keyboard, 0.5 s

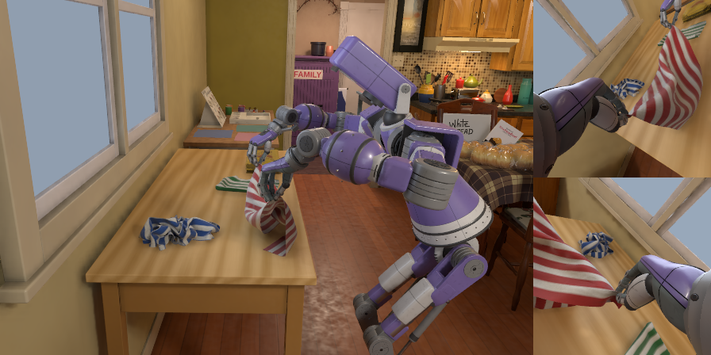R -20 469 1673, -11 99 -5, -89 -12 -44, 0, tips 15 44 122, 22 57 125, 4 56 124, -13 53 122. L 33 419 1153, -10 99 8, 76 13 -63, 0, tips 15 -45 122, 21 -57 125, 4 -52 123, -13 -51 121. Base. Camera 1450, 1 30 95, 100 -2 0

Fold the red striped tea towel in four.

R> d28 r74 w3 k1 e5 j2 L> d5 r51 s10 i1 q3 j2
